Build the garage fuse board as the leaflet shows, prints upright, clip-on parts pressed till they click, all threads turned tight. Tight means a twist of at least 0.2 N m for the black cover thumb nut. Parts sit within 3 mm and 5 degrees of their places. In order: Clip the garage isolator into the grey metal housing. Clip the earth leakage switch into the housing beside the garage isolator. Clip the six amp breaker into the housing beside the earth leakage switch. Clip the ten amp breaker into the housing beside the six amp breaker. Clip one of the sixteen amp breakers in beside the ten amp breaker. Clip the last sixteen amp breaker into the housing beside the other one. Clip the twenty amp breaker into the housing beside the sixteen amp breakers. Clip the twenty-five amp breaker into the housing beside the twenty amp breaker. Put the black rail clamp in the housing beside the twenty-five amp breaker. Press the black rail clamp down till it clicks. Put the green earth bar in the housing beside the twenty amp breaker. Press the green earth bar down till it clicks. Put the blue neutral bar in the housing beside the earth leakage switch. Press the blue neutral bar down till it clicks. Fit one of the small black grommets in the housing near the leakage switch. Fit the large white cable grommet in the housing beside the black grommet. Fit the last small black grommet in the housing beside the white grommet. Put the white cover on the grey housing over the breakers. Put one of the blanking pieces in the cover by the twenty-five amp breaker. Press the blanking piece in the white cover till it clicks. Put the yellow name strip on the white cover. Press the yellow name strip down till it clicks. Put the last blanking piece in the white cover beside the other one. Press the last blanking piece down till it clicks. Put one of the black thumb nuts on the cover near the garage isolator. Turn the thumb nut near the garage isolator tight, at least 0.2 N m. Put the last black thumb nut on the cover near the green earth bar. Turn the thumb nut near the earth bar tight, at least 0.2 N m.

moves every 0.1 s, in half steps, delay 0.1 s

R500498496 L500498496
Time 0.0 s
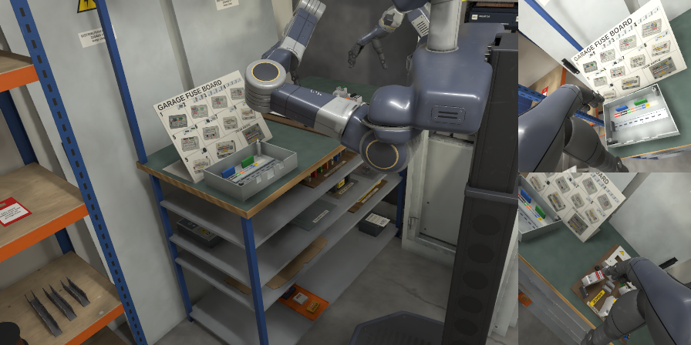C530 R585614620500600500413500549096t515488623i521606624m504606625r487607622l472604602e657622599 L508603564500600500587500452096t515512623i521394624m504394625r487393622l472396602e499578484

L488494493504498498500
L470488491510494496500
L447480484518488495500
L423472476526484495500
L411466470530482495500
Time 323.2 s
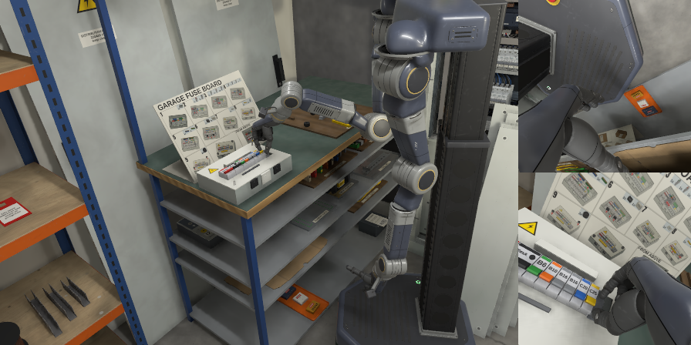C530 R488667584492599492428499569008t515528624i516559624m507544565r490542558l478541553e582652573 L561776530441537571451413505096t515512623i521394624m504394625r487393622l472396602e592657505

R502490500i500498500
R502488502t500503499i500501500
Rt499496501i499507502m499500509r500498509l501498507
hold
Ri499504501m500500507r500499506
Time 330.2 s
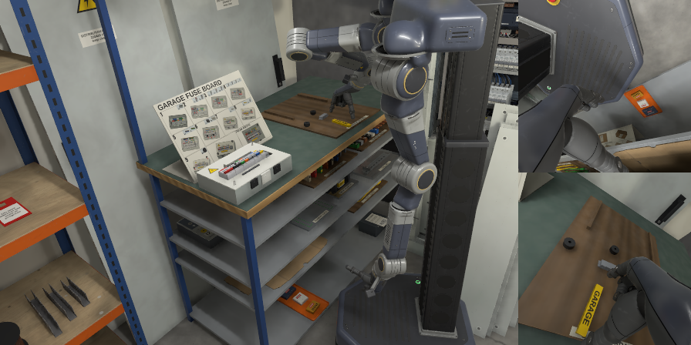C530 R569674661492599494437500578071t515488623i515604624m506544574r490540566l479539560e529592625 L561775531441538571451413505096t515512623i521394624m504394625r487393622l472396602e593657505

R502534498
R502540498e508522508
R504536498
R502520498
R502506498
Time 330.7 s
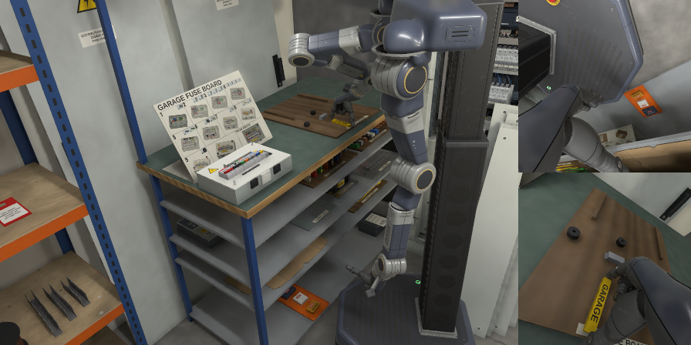C530 R569683661492599493437500578071t515488623i515604624m506544574r490540566l479539560e530598626 L561775531441538571451413505096t515512623i521394624m504394625r487393622l472396602e592656504

hold
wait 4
Rt500510501i500495501
hold
Rt500509501i500495500
Rt500505501i500501500
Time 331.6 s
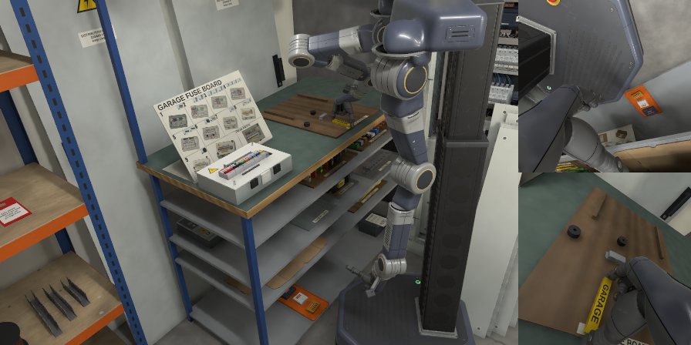C530 R569683661492599494437500578062t515495624i515599626m506544574r490540566l479539560e530598626 L561775531441538571451413505096t515512623i521394624m504394625r487393622l472396602e592656505

Rt500509502i500495501m500500498r500500498l500500498
Rm500500497r500500497
R502498498i500492502m500500497r500500497l501500497
R502494498m500500497r500500497
R500484500m500500497r500500497l501500498
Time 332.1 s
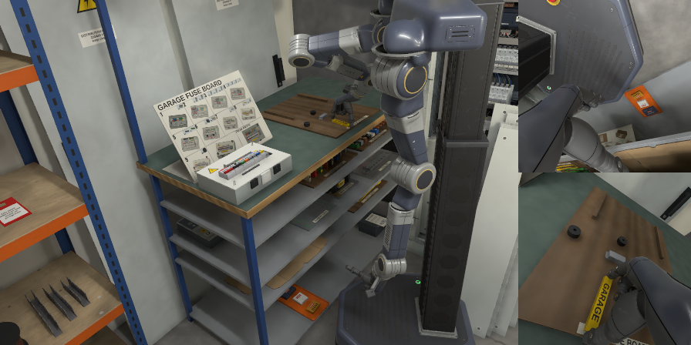C530 R569683661492599494437500578060t515497624i515600625m506544572r490540563l479539557e530598626 L561775531441538571450413505096t515512623i521394624m504394625r487393622l472396602e592656505

R500464500m500500497r500500497l500500498
R502442498e492466494
R502424496i500494501m500500497r500501498l500501498e490448494
R493416488500496500500e489440479
R477418473500488500500e484444455
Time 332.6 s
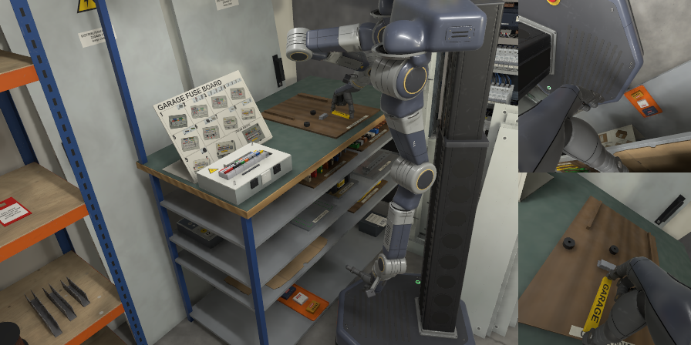C530 R569668661492599494437500578061t515495624i515599626m507544567r491541559l479540554e527587623 L561775531441538572450413505096t515512623i521394624m504394625r487393622l472396602e592656505

R462438454500478500500t500510501m500501498r499501499l500501499e483452431
R447468435500470500500e486464415
R439490427498466500500e489470401
R437498427498466500500e497468398
R437500427500466502500e507470400
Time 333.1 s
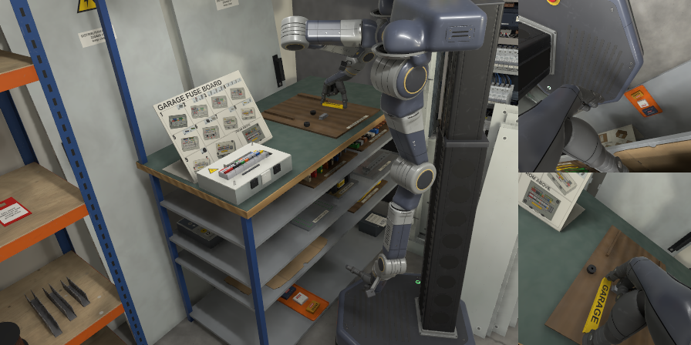C530 R557658648494599492422500562062t515494624i515598626m507545564r490542558l478541553e524578604 L561775530441538571451413505096t515512623i521394624m504394625r487393622l472396602e592656505

R437498427500464502500e515466399
R437498427500464500500e525462397
R437500425500466500500e534462405
R437500427500466502500e536462416
R437498427500464502500e542468424
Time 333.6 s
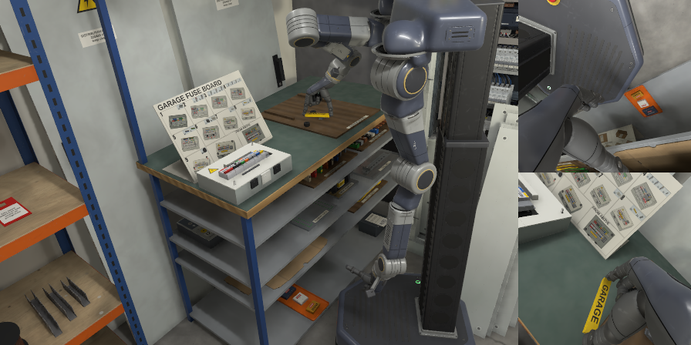C530 R539658627497599490405500533062t515494624i515598626m507545564r490542558l478541553e529568576 L561775531441538572450413505096t515512623i521394624m504394625r487393622l472396602e593656505

R437498427500464500500e548484422
R437498429500466500500e552514412
R437498427500466500500e556538409
R437500427500466500500e552538424
R437500427498466502500e538522452
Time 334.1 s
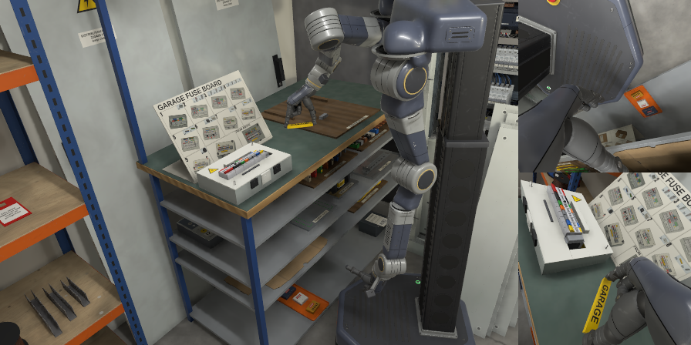C530 R521657607501599490400500499062t515494624i515598626m507545564r490542558l478541553e543567552 L561775530441538571450413505096t515512623i521394624m504394625r487393622l472396602e593657505

R437500429498466502500e532522463
R437498429500464500500e527522471
R437498427500464500500e519512481
R437498427500466502500e510504490
R437498429500466502500e500504500
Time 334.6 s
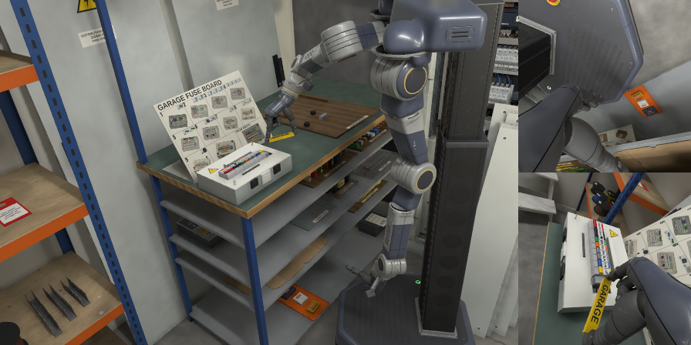C530 R503658587504599490406501466062t515494624i515598626m507545564r490542558l478541553e551573542 L561776530441538571450413505096t515512623i521394624m504394625r487393622l472396602e592656505

R437498427498466502500e494506504
R437500429498466502500e490512506
R441502431500466500500e486516509
R447504437500470500500e483514513
R458506450500476502500
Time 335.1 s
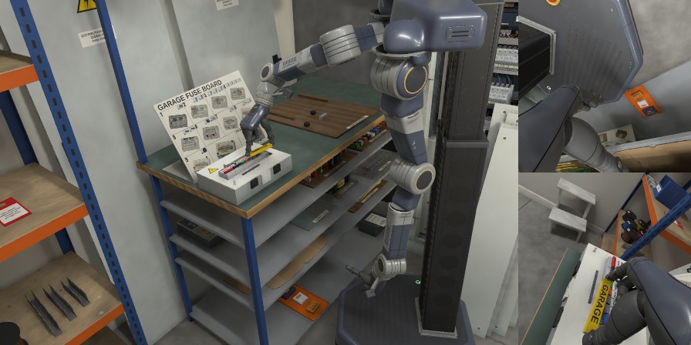C530 R483658565508599492425501434062t515494624i515598626m507545564r490542558l478541553e549576544 L561776530441538571450413505096t515512623i521394624m504394625r487393622l472396602e592656505

R477512471500486502500
R491512488498494502500
R498506496
hold
hold
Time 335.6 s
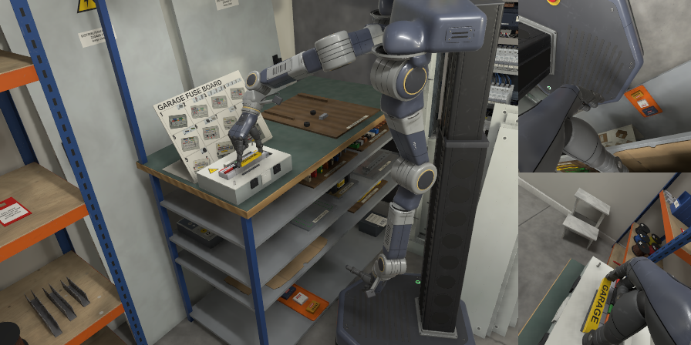C530 R478661559508599493431500427062t515494624i515598626m507545564r490542558l478541553e547579545 L561776530441538571450413505096t515512623i521394624m504394625r487393622l472396602e593657505

hold
hold
R502498502
R502498504
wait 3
R502514500500500504500
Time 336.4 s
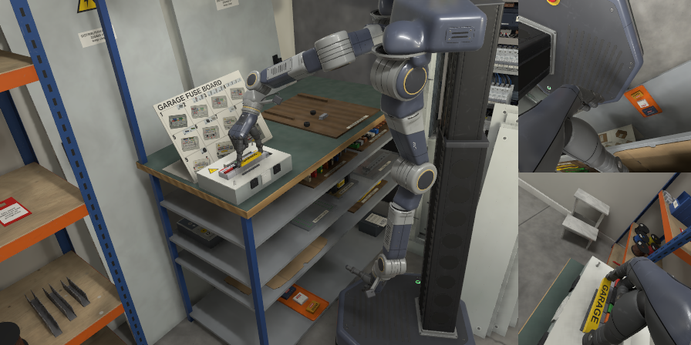C530 R478661559507599492431500428062t515494624i515598626m507545564r490542558l478541553e547579545 L561776530441538571450413505096t515512623i521394624m504394625r487393622l472396602e593657505

R502528500500500508500
R502528502
R502520502500500504500
R502516500
R502514500e496504504
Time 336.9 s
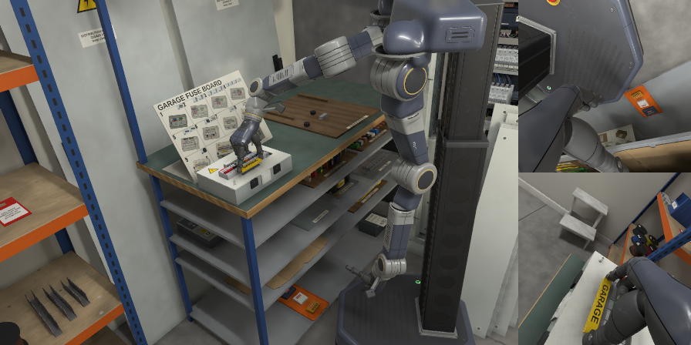C530 R478667559503600492431496428062t515494624i515598626m507545564r490542558l478541553e547584545 L561776530441538571450413505096t515512623i521394624m504394625r487393622l472396602e593657505

R502514502
R502514502
hold
hold
Rt501508502i500497501r500501499
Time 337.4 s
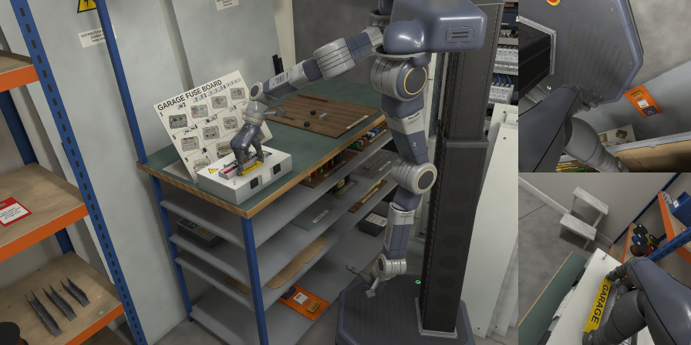C530 R478670559503600492431497427062t515494624i515598626m507545564r490542558l478541553e546584546 L561776530441538571450413505096t515512623i521394624m504394625r487393622l472396602e593657505

Rt500503500i500499500r500500499
R502500500t500499500i500501500r500499500
R502496500500498498500t500498500i500502500r500500501
R502482502500498494500t500497500i500503499
R502472502500500492500t500497500
R502480500t500497499i500502499m500500501r500500501l500500501
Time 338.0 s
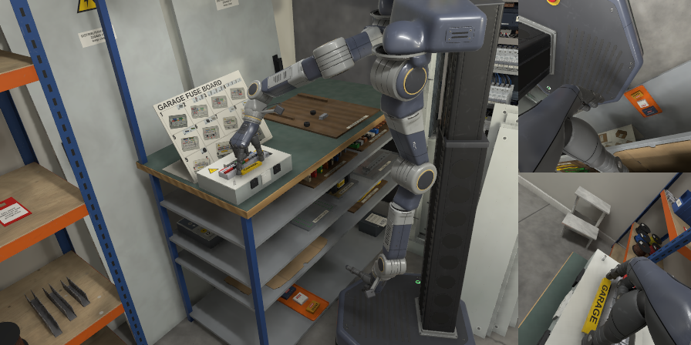C530 R478667559506600493432499427067t515491624i515600625m507545564r490542558l478541553e546584546 L561776530441538571450413505096t515512623i521394624m504394625r487393622l472396602e593657505

R504492500500500498500t500498500m500499505r500500502l500498503
Ri500502500m500500506r500501503l500499503
Rt500500501i500502500m500500506r500501504
Rm500500505r500500502l500500502
Rr500500502
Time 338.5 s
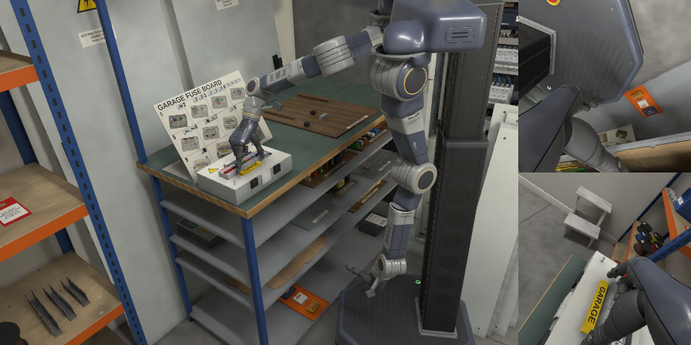C530 R478666559508599493432500427071t515488623i515604624m507544571r490543562l478540556e546583546 L561776530441538571450413505096t515512623i521394624m504394625r487393622l472396602e593657505

Rt500507501i500490501m500499502r500498504l501499504
R502500500t500515501i500488501r500498503l501499503
R502502500t500513501i500489500
R502504500i500496500
R502504500i500498500
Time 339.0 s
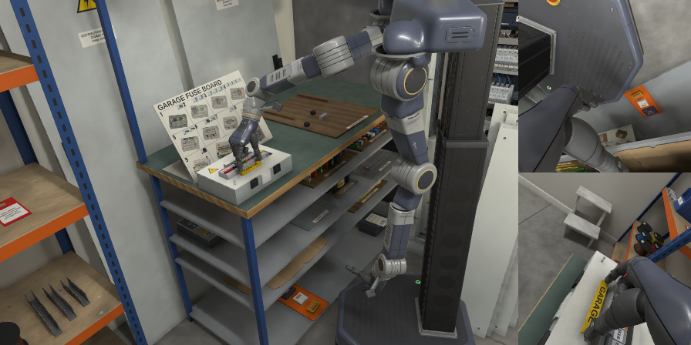C530 R478666559508599493432500427047t515504626i515590625m507543574r490540566l479539560e546583546 L561776530441538571450413505096t515512623i521394624m504394625r487393622l472396602e593657505

R502504502t500495499i500498500
R502510502t500499500i500493500m500500499r500500499l500500499
R502518500t500501500i500499500m500501500r500499500l501500500
R504526502t500508500i500496500m500500499r500500499l500500499e496510506
R506536504t500510500i500495500m500500497r500500497l500500497e492514508
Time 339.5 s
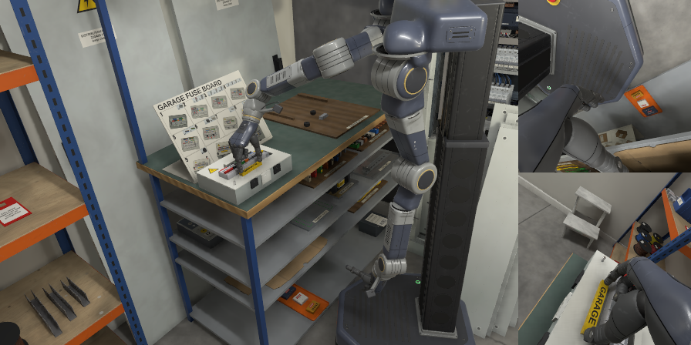C530 R478668559507599492432499427050t515500625i515587625m507544574r490540566l479539559e546584547 L561775530441537572451413505096t515512623i521394624m504394625r487393622l472396602e593656505

R504542502t500510500i500494500l501500497
R504546504i500495501m500500497r500500497
R504550504t500509501i500497501m500500497r500500497l501501498
Rt500509501i500498501m500500497r500501498l500501498
R506544504t500508501i500499501m500500499
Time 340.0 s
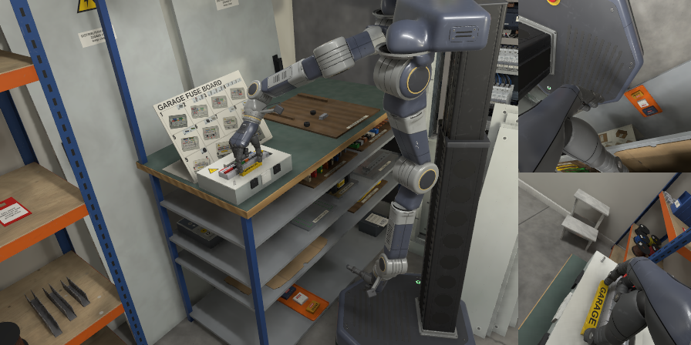C530 R478668559505599491432497427050t515500624i515587625m507544569r490540561l479540555e545584548 L561775530441537571451413505096t515512623i521394624m504394625r487393622l472396602e593656505

R506530504t500507501i500500501m500500501r500501501l500500501
R504514504m500500502
R504496502m500500502r500500502l500500502
R504486500t500504500i500499500m500500502
R504486500t500507500i500493500m500500501
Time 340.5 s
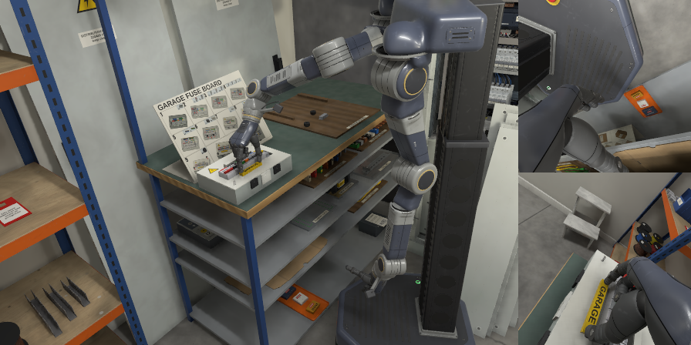C530 R478667559508599493432500427044t515506625i515587626m507543570r490541563l479540556e546583546 L560776530441538571450413505096t515512623i521394624m504394625r487393622l472396602e593657505

Rt500499500i500502500m500500504r500500502l500500502
hold
Rr500500502l500500502
Rr500500502
Rr500499501l500499501
hold
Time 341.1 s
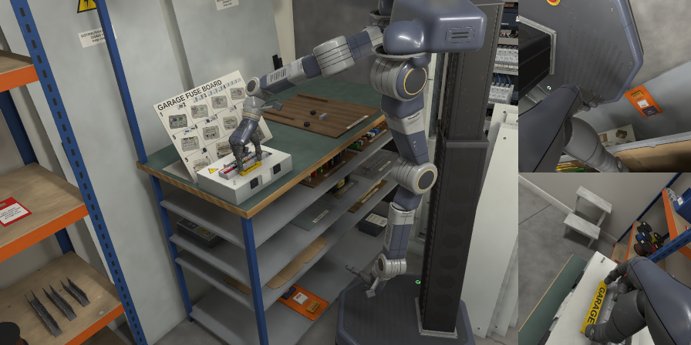C530 R478666559508599493432500427046t515505625i515589626m507543574r490541566l478540559e546583546 L561775530441538571450413505096t515512623i521394624m504394625r487393622l472396602e593657505

R504486500t500504500i500497500
R504466500
R506442506t500504500i500496500
R511426517t500504500i500496500e506456498
R522430535i500496500e502456504
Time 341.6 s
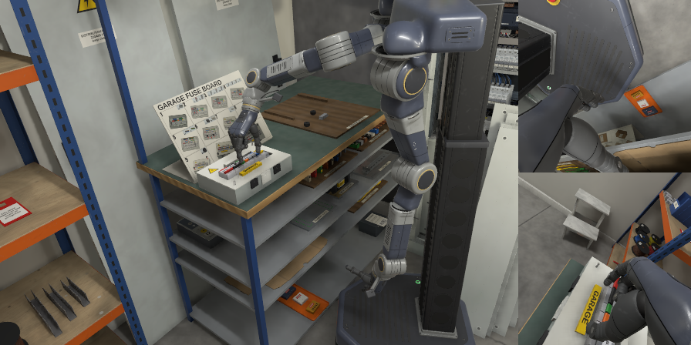C530 R479656560508599493432500427040t515509625i515585626m507543574r490540566l478539559e548579545 L561775530441538572450413505096t515512623i521394624m504394625r487393622l472396602e593657505

R539454562m500500499e496468510
R550478582500498500500t500507500i500494500m500500497r500500498l501501498e485484517
R554492589t500501500i500499500m499500500r499500500l501500500e477492525
R554498591i500501500m500500501r500500501e471500531
R556500591e466506536
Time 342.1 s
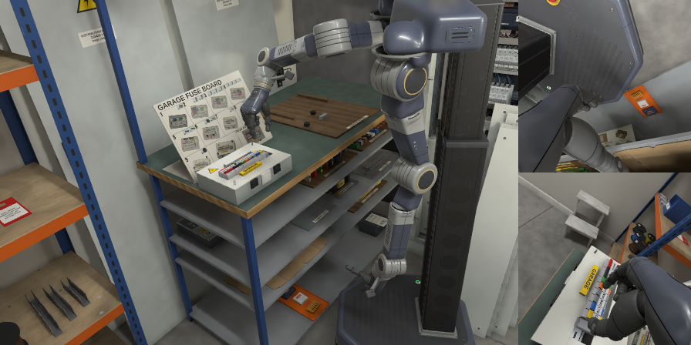C530 R490648579507599493432500427033t515514625i515580626m506543573r490540565l479539559e546571548 L561776530441538571450413505096t515512623i521394624m504394625r487393622l472396602e593657505

R556500589500498498500e464506540
R556500589e462508548
R556500591e459512556
R556500591500498500500e459516560
R556500589e461512568
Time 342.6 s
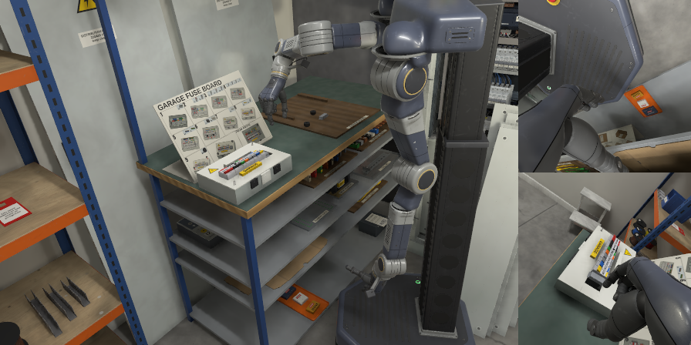C530 R507648607507599493433500426035t515512625i515582626m507543574r490540566l479539559e534574564 L561775530441538572450413505096t515512623i521394624m504394625r487393622l472396602e593657505

R556500589e464490578
R554500589e468474593
R554500589500498498500e473474599
R556500589e481474601
R556500587e491474604
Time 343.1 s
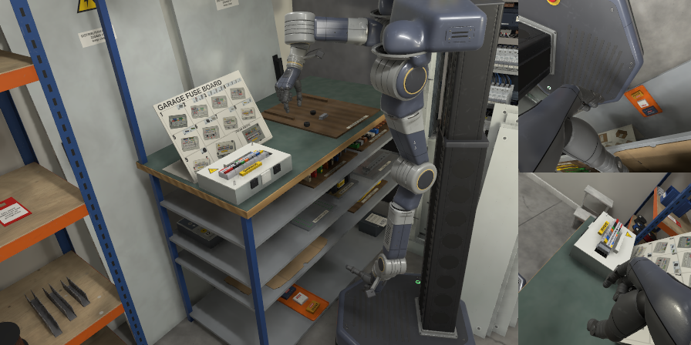C530 R521648629508599493434500425035t515512625i515582626m507543574r490540566l479539559e527570584 L561775531441538572451413505096t515512623i521394624m504394625r487393622l472396602e593656505

R554498587500498500500e499480604
R556498589e503496600
R556498589e511492599
R554500587e518496597
R554500587502498500500e526498595
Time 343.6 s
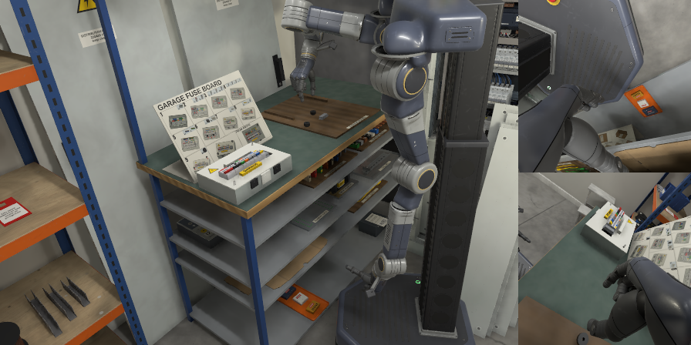C530 R536648654508599493435500424035t515512625i515582626m507543574r490540566l479539559e527566613 L561775531441538571451413505096t515512623i521394624m504394625r487393622l472396602e593657505

R556500587e534498594
R554502585e538508590
R552510583e538524584
R543532568500498500500
R528558543
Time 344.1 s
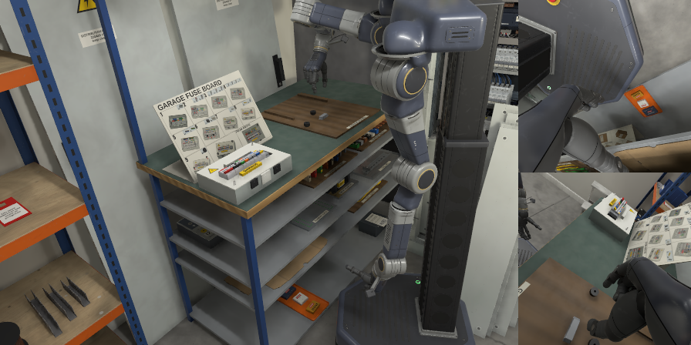C530 R551650678508599493435500424035t515512625i515582626m507543574r490540566l479539559e537568639 L561775531441538571451413505096t515512623i521394624m504394625r487393622l472396602e593657505

R515576521
R506580504e509548518
R502570496e507538512
R502554496e506532508
R502534498
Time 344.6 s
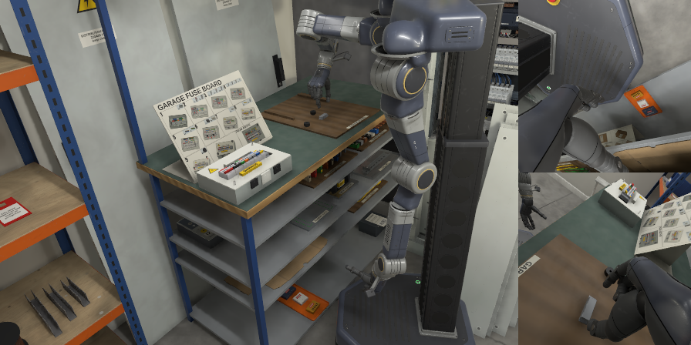C530 R554671682508599493436500423035t515512625i515582626m507543574r490540566l479539559e542583648 L561775531441538571450413505096t515512623i521394624m504394625r487393622l472396602e593657505

R500512498
hold
hold
hold
R502498498
hold
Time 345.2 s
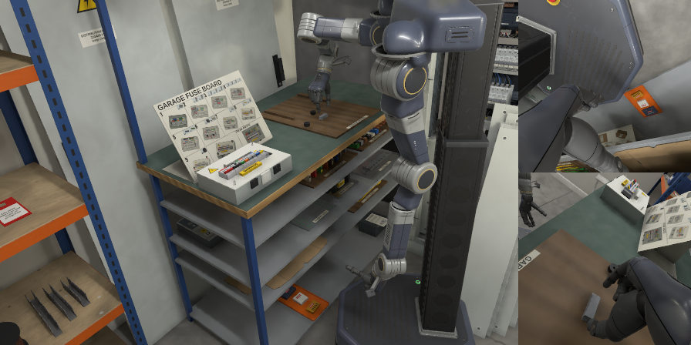C530 R553673682508599493436500423035t515512625i515582626m507543574r490540566l479539559e542584649 L561775531441538571451413505096t515512623i521394624m504394625r487393622l472396602e593657505

R502498496
hold
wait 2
R498516496
R496534496
R498540496502500500500
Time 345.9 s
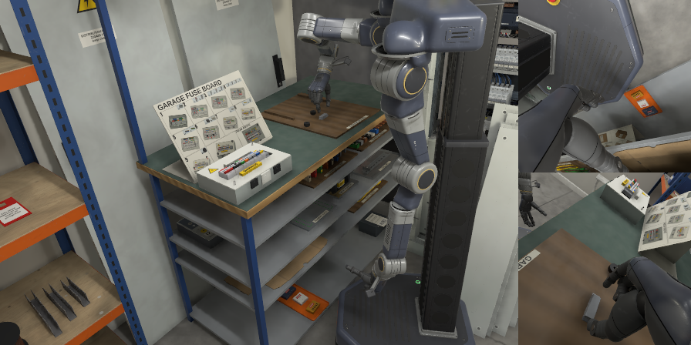C530 R553675682508599493436500423035t515512625i515582626m507543574r490540566l479539559e542585648 L561775531441538571451413505096t515512623i521394624m504394625r487393622l472396602e593657505

R500534498
R502518498
R502504498
hold
hold
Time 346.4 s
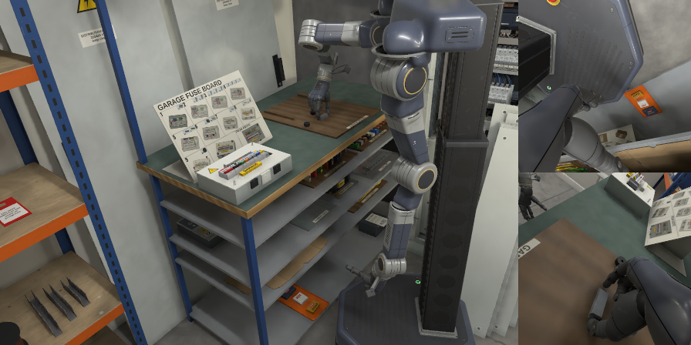C530 R553682682508599494436500423035t515512625i515582626m507543574r490540566l479539559e542590649 L561775531441538571451413505096t515512623i521394624m504394625r487393622l472396602e593657505

Rt500504500i500496500
Rt500505500i500495500
Ri500495500
Rt500504500i500494500
Rt500504500i500494500
Rt500504500i500494500
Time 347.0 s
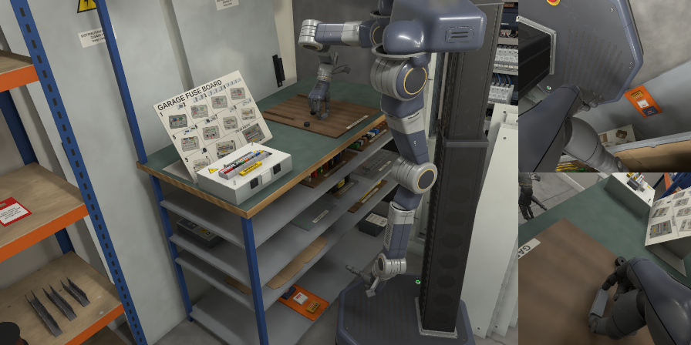C530 R553682682508599494436500423027t516517625i515575626m507543574r490540566l479539559e542590649 L561775531441538571451413505096t515512623i521394624m504394625r487393622l472396602e593657505

Rt499500500i500493500
Rt500503499i500496499
Rt500508498i501493498m500500498r500501498l500501498
Rt501510498m500500497r500500497l500500497
Ri501493499m500500497
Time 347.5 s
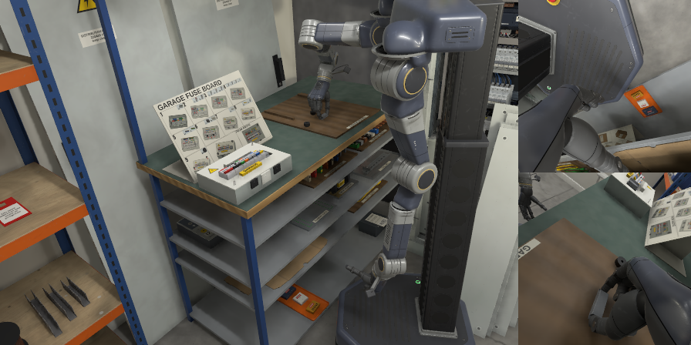C530 R553682682508599494436500423024t515518624i515571625m507544573r491540565l479539558e542590649 L561775531441538571451413505096t515512623i521394624m504394625r487393622l472396602e593657505

R502496498t500508499m500500497r500500497l500500498
R502490498i500492498m500500497r500500497l501501498
R500470498m500500497l501501498e496476498
R500448498m500500497r499500497l500501498e492462494
R502426498e490454490
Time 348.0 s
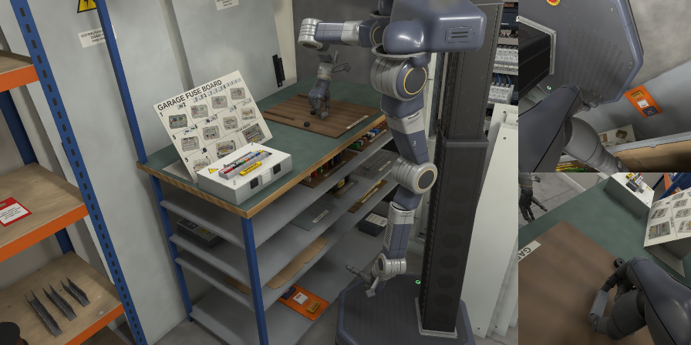C530 R553678682508600494436500423024t515519624i515571625m507544568r491540561l479540555e541586648 L561775531441538571451413505096t515512623i521394624m504394625r487393622l472396602e593657505

R502410496m500500497r500501498l500501498e491446488
R498402494498498500500e489442479
R495406488498496500500e487448473
R480424463500484500500m500501500r499501499e478448455
R463446438500472500500e475440441
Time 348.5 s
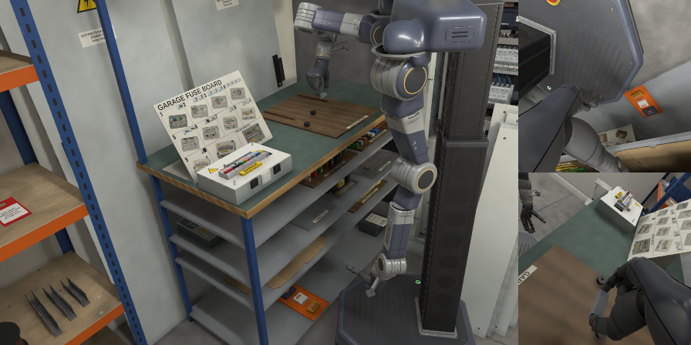C530 R552654680508600494438500421024t515519624i514571625m507544564r490541558l479541553e537570641 L561775531441538571451413505096t515512623i521394624m504394625r487393622l472396602e593657505

R453470424500468498500e473452433
R450490420500466498500e471476429
R450500418498464500500e472490423
R452500420498464500500e476492421
R452498420500464500500e482490421
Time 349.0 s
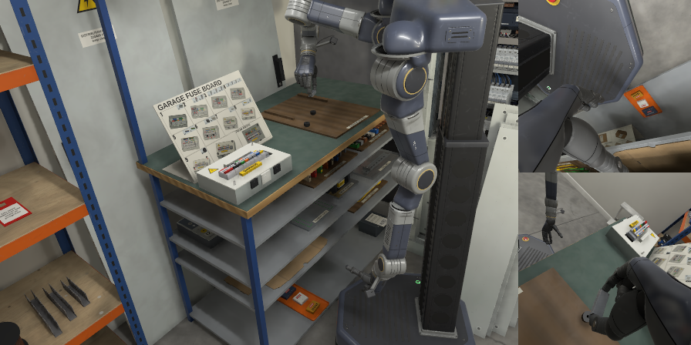C530 R538648659510599497467500406024t515519624i514571625m507545565r490541558l479541552e530562620 L561776530441538571450413505096t515512623i521394624m504394625r487393622l472396602e593657505

R452498418500464502500e486492419
R452498418500464500500e492492424
R450498420500464500500
R450498420498464500500
R452500420498464500500
